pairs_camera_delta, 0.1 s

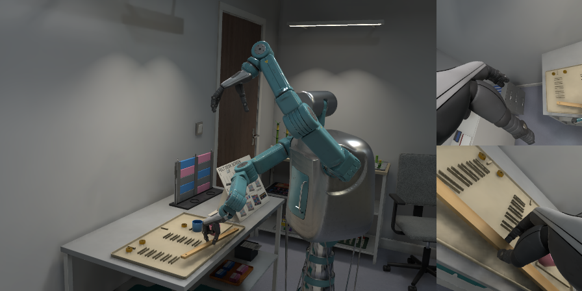R -31 406 1651, -3 98 19, -84 -13 53, 7, tips 15 33 124, 15 64 126, 7 45 62. L 43 -131 1382, -3 98 19, 99 0 16, 96, tips 15 12 123, 21 -106 124, 4 -106 125. Base. Camera 750, 4 -98 -18

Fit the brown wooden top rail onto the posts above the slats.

R: position x=+0 y=-12 z=-2 grip=-7 thumb thumb_x=+2 thumb_y=+18 thumb_z=-6 index index_x=+4 index_y=-19 index_z=-7 middle middle_x=+0 middle_y=+0 middle_z=+0 | L: position x=+0 y=+0 z=+0
